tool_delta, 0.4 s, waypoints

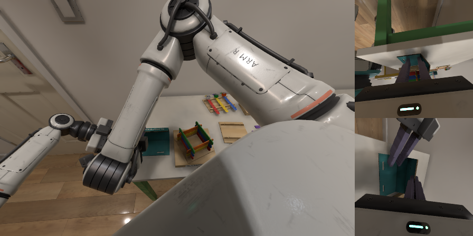R -139 379 278, -6 60 80, -3 -80 60, 2. L -183 467 265, 80 60 6, -7 0 100, 25. Base. Head -35 48. Camera 487, 0 74 67, 100 0 0

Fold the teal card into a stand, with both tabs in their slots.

R500506497517500499561 L510499505500503499501 B500500500
